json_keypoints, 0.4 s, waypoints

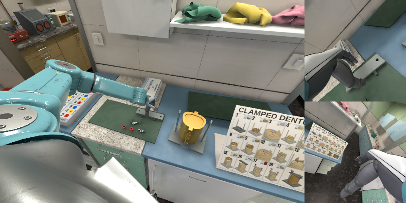R 251 -468 548, 0 0 -100, 100 1 0, 96, tips 15 -12 123, 21 106 124, 4 106 125. L 480 404 56, -1 0 -100, -93 -36 1, 58, tips 15 -10 124, 23 -83 126, 6 -83 125. Base. Head 40 44. Camera 86 53 640, 55 46 -70, 64 -77 0
{"right": {"points": [251.3, -467.8, 667.9, 193.2, -468.3, 547.9, 309.2, -467.3, 547.9], "thumb": [15.0, -12.0, 123.1], "index": [21.2, 105.6, 124.2], "middle": [4.0, 106.3, 125.3]}, "left": {"points": [480.9, 404.3, 175.7, 443.7, 390.3, 56.0, 516.5, 418.1, 55.5], "thumb": [15.2, -10.3, 124.2], "index": [23.4, -83.2, 125.5], "middle": [6.1, -83.4, 125.1]}, "base": [0.0, 0.0, 0.000], "head": [0.699, 0.769]}

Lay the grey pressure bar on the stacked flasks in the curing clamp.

{"right": {"points": [251.1, -467.7, 668.0, 193.1, -468.2, 548.0, 309.1, -467.2, 548.0]}, "left": {"points": [481.6, 403.6, 147.5, 444.8, 390.4, 27.4, 518.5, 417.9, 27.6], "thumb": [15.3, -9.9, 123.9], "index": [23.4, -83.2, 125.2], "middle": [6.5, -83.5, 125.2]}, "base": [0.1, 0.0, 0.000]}
